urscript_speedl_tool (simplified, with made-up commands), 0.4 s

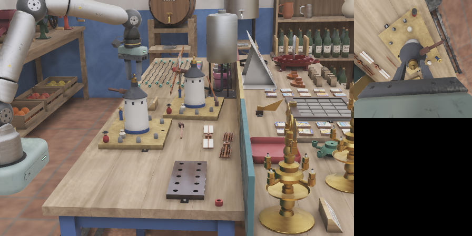R -179 407 1798, -1 100 0, -84 -1 55, 38. Base. Camera 647, -1 31 95, 100 3 0

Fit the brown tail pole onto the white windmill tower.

speedl(in_tool([0.077, 0.000, -0.096, 0.00, 0.00, -0.23]), a=5)
rq_move(168)
set_base([0.000, 0.000, 0.000])
